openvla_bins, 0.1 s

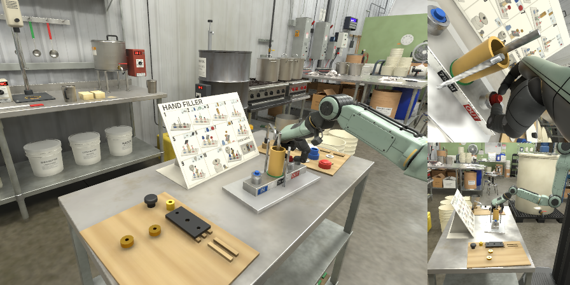R 278 59 874, 18 79 59, -76 -27 59, 12, tips 23 33 128, 24 75 130, 8 54 76, -13 52 67. Base. Camera 437, 3 -93 -36

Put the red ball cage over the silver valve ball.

128 121 125 128 128 128 50 128 128 128 128 129 128 128 128 130 128 127 131 128 128 128
